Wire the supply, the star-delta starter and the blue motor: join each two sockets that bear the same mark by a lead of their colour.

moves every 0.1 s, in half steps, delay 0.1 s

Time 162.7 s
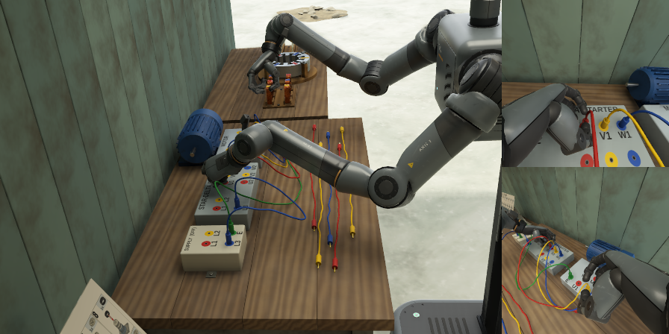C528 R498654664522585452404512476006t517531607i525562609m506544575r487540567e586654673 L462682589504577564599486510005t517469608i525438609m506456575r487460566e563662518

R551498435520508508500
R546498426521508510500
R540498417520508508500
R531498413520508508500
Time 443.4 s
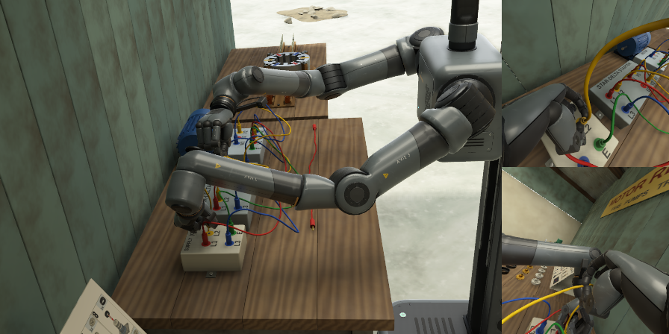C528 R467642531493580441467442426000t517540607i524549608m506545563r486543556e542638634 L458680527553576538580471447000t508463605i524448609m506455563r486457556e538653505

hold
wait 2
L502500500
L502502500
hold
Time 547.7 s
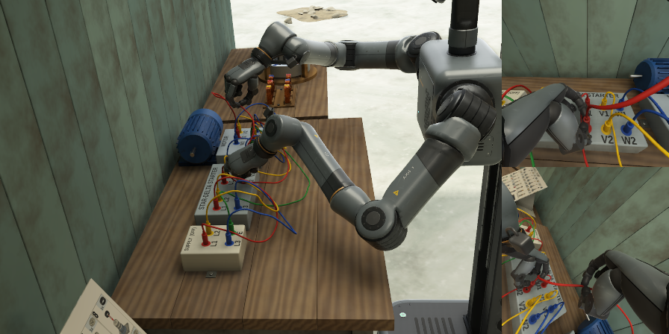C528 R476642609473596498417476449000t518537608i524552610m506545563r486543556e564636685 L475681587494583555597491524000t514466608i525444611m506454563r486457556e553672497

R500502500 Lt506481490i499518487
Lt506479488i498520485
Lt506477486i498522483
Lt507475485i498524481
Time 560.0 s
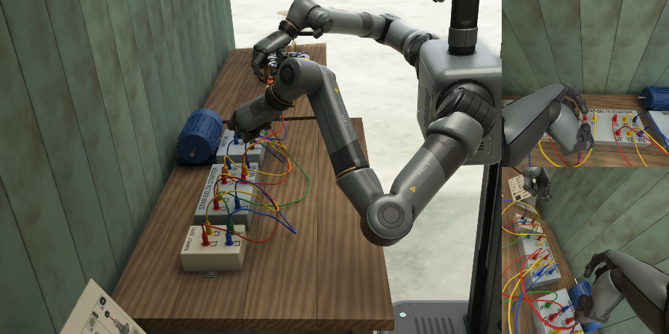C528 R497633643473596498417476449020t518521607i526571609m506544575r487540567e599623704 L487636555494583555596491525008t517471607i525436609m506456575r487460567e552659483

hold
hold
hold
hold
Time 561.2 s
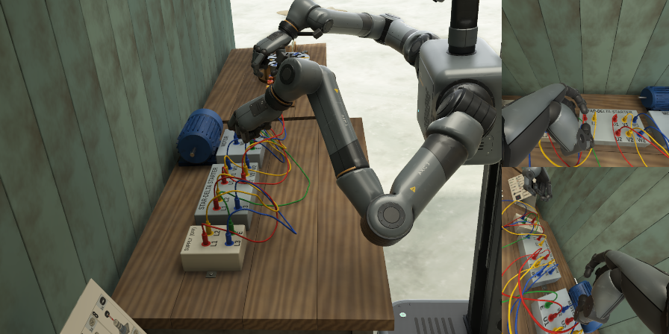C528 R497633643473596498417476449020t518521607i526571609m506544575r487540567e599623704 L487636555494584555596491525008t517471607i525436609m506456575r487460567e552659483

hold
hold
hold
hold
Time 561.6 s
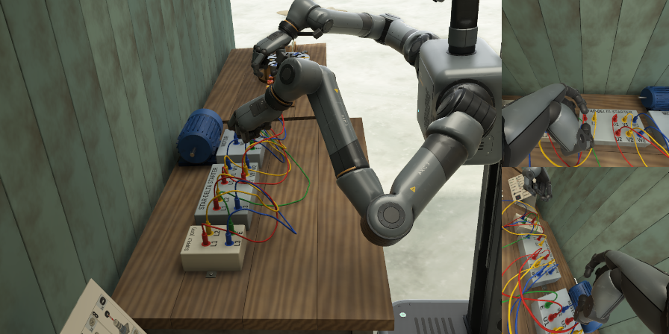C528 R497633643473596498417476449020t518521607i526571609m506544575r487540567e599623704 L487636555494584555596491525008t517471607i525436609m506456575r487460567e552659483

hold
hold
hold
hold
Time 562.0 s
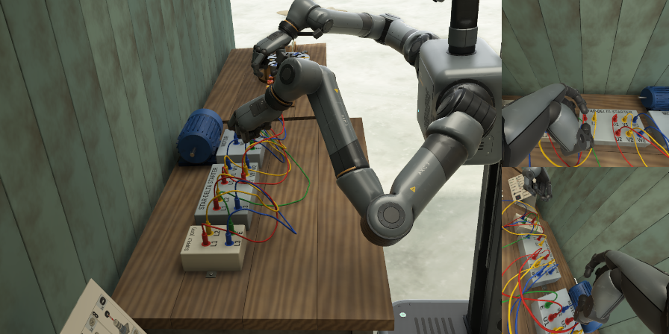C528 R497633643473596498417476449020t518521607i526571609m506544575r487540567e599623704 L487636555494584555596491525008t517471607i525436609m506456575r487460567e552659483

done
